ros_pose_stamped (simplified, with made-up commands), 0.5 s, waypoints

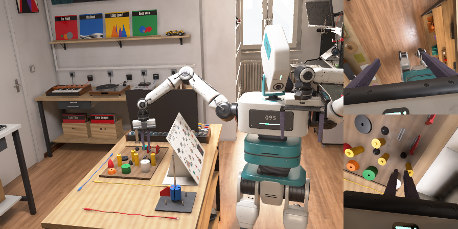R 123 -696 118, 13 7 -99, -48 88 0, 18. L 345 142 353, 0 0 -100, 0 -100 0, 128. Base. Camera 1690 181 890, -87 -39 -31, -39 92 -7
right_pose: {position: {x: 0.1225, y: -0.6959, z: 0.1176}, orientation: {x: -0.245, y: 0.967, z: 0.017, w: 0.070}}
right_gripper: {position: 0.0177}
left_pose: {position: {x: 0.3446, y: 0.1419, z: 0.3526}, orientation: {x: 1.000, y: 0.000, z: 0.000, w: 0.001}}
left_gripper: {position: 0.1280}
base: {forward: 0.0000, left: 0.0000, turn_left: 0.000}

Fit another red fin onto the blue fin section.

right_pose: {position: {x: 0.0261, y: -0.7024, z: 0.1050}, orientation: {x: -0.089, y: 0.994, z: 0.007, w: 0.070}}
left_pose: {position: {x: 0.3447, y: 0.1422, z: 0.3525}, orientation: {x: 1.000, y: 0.000, z: 0.000, w: 0.001}}
base: {forward: 0.0000, left: 0.0002, turn_left: 0.000}
